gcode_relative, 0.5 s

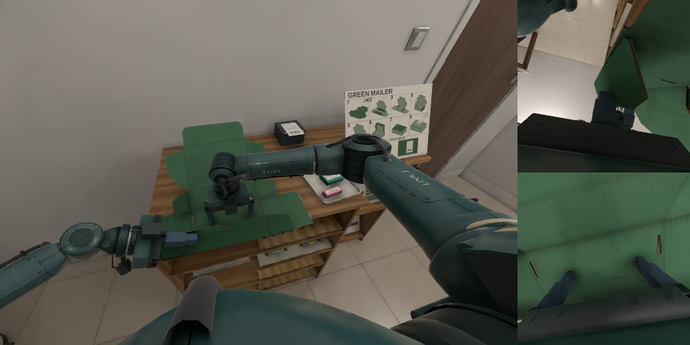R 456 -26 16, 9 0 -100, 0 -100 0, 110. L 380 86 56, 4 -88 -47, 100 5 -1, 0. Base. Head -15 42. Camera 108 -21 499, 72 -19 -67, -26 -97 0

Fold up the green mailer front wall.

T1 G91 G1 X0.0 Y0.0 Z0.0 A0.0 B0.0 C0.0 S110.0
T2 G91 G1 X-25.5 Y3.0 Z1.5 A-5.4 B0.0 C8.1 S0.4
